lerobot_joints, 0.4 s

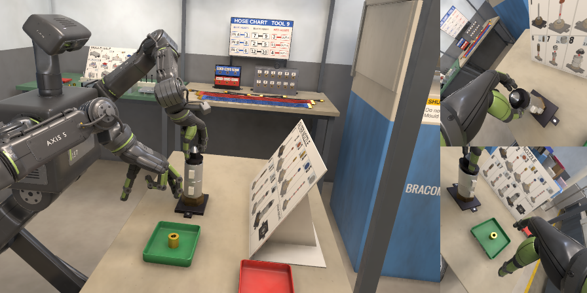R joints 111 76 -85 134 88 -75 39, 373 -231 175, 0 0 -100, 92 38 0, 96, tips 15 -12 123, 24 105 124, 6 106 125, -10 40 66, -21 39 59. L joints 132 3 -116 95 110 -99 142, 429 40 183, 0 1 -100, -41 -91 -1, 50, tips 15 -15 124, 24 -78 126, 6 -80 125, -10 -41 61, -22 -40 55. Torso joints 351. Base. Camera 581 -942 572, -7 94 -35, 99 10 6
{"right_j1.pos": 110.9, "right_j2.pos": 75.6, "right_j3.pos": -85.4, "right_j4.pos": 134.5, "right_j5.pos": 88.1, "right_j6.pos": -74.9, "right_j7.pos": 39.5, "right_grip.pos": 100, "right_thumb_x.pos": 15.0, "right_thumb_y.pos": -12.3, "right_thumb_z.pos": 123.0, "right_index_x.pos": 23.7, "right_index_y.pos": 105.4, "right_index_z.pos": 124.3, "right_middle_x.pos": 6.1, "right_middle_y.pos": 106.3, "right_middle_z.pos": 125.3, "right_ring_x.pos": -10.1, "right_ring_y.pos": 39.8, "right_ring_z.pos": 66.3, "right_little_x.pos": -21.1, "right_little_y.pos": 38.8, "right_little_z.pos": 59.4, "left_j1.pos": 132.4, "left_j2.pos": 2.9, "left_j3.pos": -115.7, "left_j4.pos": 95.0, "left_j5.pos": 110.3, "left_j6.pos": -99.0, "left_j7.pos": 142.1, "left_grip.pos": 52, "left_thumb_x.pos": 14.7, "left_thumb_y.pos": -14.5, "left_thumb_z.pos": 124.3, "left_index_x.pos": 24.0, "left_index_y.pos": -78.1, "left_index_z.pos": 125.5, "left_middle_x.pos": 6.1, "left_middle_y.pos": -80.4, "left_middle_z.pos": 125.0, "left_ring_x.pos": -9.6, "left_ring_y.pos": -40.8, "left_ring_z.pos": 60.8, "left_little_x.pos": -21.8, "left_little_y.pos": -39.8, "left_little_z.pos": 54.9, "t1.pos": 350.6, "forward.pos": 0.0, "left.pos": 0.0, "turn_left.pos": 0.0}

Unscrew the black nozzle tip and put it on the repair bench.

{"right_j1.pos": 111.0, "right_j2.pos": 75.5, "right_j3.pos": -85.4, "right_j4.pos": 134.3, "right_j5.pos": 88.1, "right_j6.pos": -74.9, "right_j7.pos": 39.4, "right_grip.pos": 100, "right_thumb_x.pos": 14.9, "right_thumb_y.pos": -12.0, "right_thumb_z.pos": 123.1, "right_index_x.pos": 23.8, "right_index_y.pos": 105.4, "right_index_z.pos": 124.3, "right_middle_x.pos": 5.4, "right_middle_y.pos": 106.3, "right_middle_z.pos": 125.3, "right_ring_x.pos": -10.1, "right_ring_y.pos": 39.9, "right_ring_z.pos": 65.9, "right_little_x.pos": -20.8, "right_little_y.pos": 38.8, "right_little_z.pos": 59.4, "left_j1.pos": 131.6, "left_j2.pos": 20.0, "left_j3.pos": -109.7, "left_j4.pos": 115.2, "left_j5.pos": 87.6, "left_j6.pos": -80.0, "left_j7.pos": 106.0, "left_grip.pos": 50, "left_thumb_x.pos": 14.8, "left_thumb_y.pos": -15.6, "left_thumb_z.pos": 124.3, "left_index_x.pos": 24.3, "left_index_y.pos": -78.9, "left_index_z.pos": 125.5, "left_middle_x.pos": 6.1, "left_middle_y.pos": -78.5, "left_middle_z.pos": 125.0, "left_ring_x.pos": -9.6, "left_ring_y.pos": -39.3, "left_ring_z.pos": 64.4, "left_little_x.pos": -21.1, "left_little_y.pos": -39.2, "left_little_z.pos": 59.5, "t1.pos": 350.3, "forward.pos": -0.2, "left.pos": -0.1, "turn_left.pos": 0.0}
